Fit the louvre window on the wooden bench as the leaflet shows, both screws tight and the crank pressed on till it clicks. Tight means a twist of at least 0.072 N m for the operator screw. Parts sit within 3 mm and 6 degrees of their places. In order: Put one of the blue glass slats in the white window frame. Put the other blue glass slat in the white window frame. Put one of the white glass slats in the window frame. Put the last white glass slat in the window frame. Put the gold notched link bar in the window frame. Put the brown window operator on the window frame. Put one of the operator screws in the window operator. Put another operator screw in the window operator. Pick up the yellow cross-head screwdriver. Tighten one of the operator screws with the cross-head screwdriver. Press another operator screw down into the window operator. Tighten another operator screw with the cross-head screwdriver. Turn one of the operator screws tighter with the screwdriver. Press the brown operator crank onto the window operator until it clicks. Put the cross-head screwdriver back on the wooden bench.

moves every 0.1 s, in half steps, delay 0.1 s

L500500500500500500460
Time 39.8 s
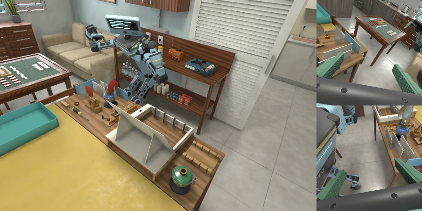C537 R366653698564554445440491420110e320686771 L443647637409541503499489599110e521695618

L491520495502510502460
L478548487506524501460
L469566480508532503500
L467572478510534503500
L467572480510534503500
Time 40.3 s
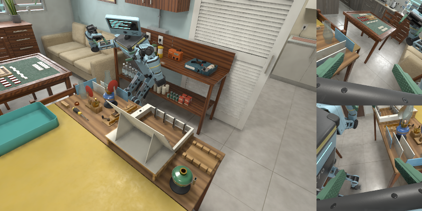C537 R366653698564554445440491420110e320686771 L438658634411539522517484597110e518706622

L467568480508532501460
L465564479508526501460
L461560479506520499460
L455552480505514495462
L453544480503506494500
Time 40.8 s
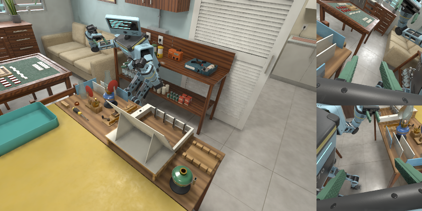C537 R366653698564554445440491420110e320686771 L428675628419536547541477588043e513717627

L447538479503498494500
L443532480501492492500
L437524480500484488500
L435516481498476486500
L431514481496470484500
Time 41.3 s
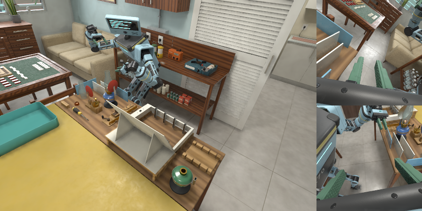C537 R366653698564554445440491420110e320686771 L413685623420542544534471590026e511713622

L427510482496468484500
L427508480496466484500e476440455
L429506479496466484500e460450457
L429506479496466484500e440466460
L429506479496464484500e419488467
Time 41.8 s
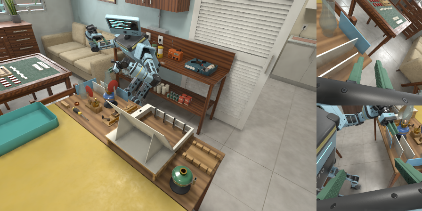C537 R366653698564554445440491420110e320686771 L391688617419557516499472596026e501697609

L429506479496464484500
L429506481496466484500
L431506481496466484500
L431506481496466484500
L431506483496466484500
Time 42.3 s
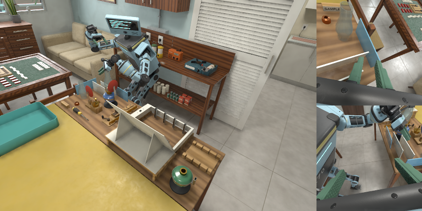C537 R366653698564554445440491420110e320686771 L374691613427568492469478592026e479698605

L431506483496466484500
L433504483496466484500
L435506483496466484500
L435506485496466484500
L433506485496466484500e410458522
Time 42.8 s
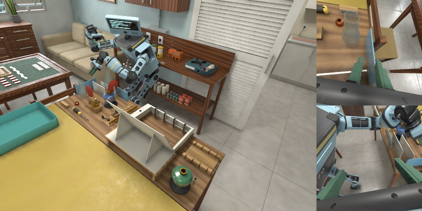C537 R366653698564554445440491420110e320686771 L355693608445578469439488579026e450694608

L433506485496466484500e418438521
L435504485494468485500e423430525
L452500488496476488500e443446524
L479500495499488496500e475476511
hold
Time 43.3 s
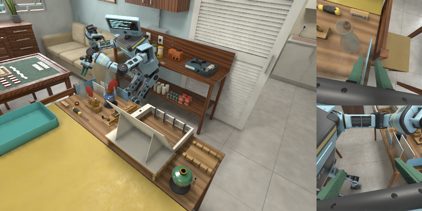C537 R366653698564554445440491420110e320686771 L340695604466582454420501560026e429680614

hold
L500504500
L500530502500502500500
L505558503498504500500
L506570501
